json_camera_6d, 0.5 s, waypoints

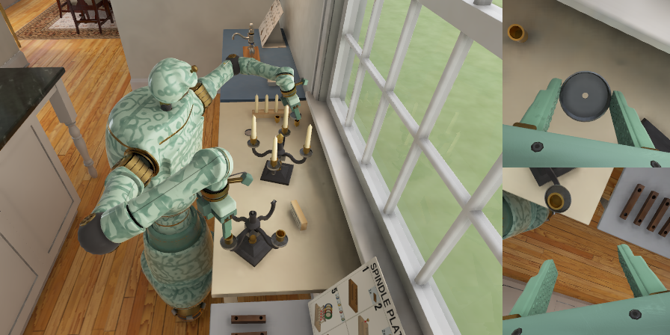R -88 149 850, -1 74 68, 62 53 -57, 69. L 213 -257 1529, 33 64 69, 23 66 -72, 55. Base. Camera 1023, 0 -74 -68
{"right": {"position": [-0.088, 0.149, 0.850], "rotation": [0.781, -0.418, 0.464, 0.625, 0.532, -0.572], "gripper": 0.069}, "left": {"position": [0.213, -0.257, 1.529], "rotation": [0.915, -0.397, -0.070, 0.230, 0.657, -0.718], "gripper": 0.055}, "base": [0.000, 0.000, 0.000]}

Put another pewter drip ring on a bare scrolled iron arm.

{"right": {"position": [-0.088, 0.149, 0.850], "rotation": [0.781, -0.418, 0.464, 0.625, 0.532, -0.572], "gripper": 0.069}, "left": {"position": [0.208, -0.324, 1.428], "rotation": [0.922, -0.378, -0.083, 0.205, 0.658, -0.725], "gripper": 0.045}, "base": [0.000, 0.000, 0.000]}
